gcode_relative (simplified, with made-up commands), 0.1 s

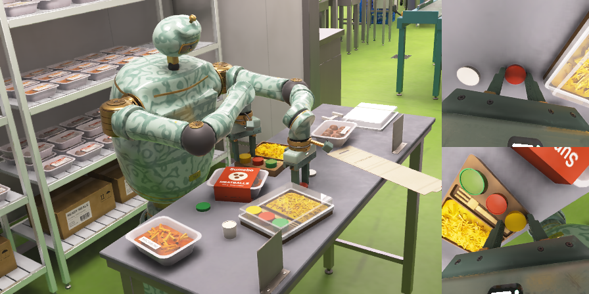R 346 58 46, -1 0 -100, -38 -93 0, 50. L 581 28 13, 0 0 -100, 1 -100 0, 42. Base. Camera 1323 -1127 721, -62 68 -38, 76 64 -9

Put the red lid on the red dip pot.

T1 G91 G1 X-0.2 Y0.0 Z3.7
T2 G91 G1 X0.0 Y0.0 Z0.0 A0.0 B0.0 C0.0 S38.2
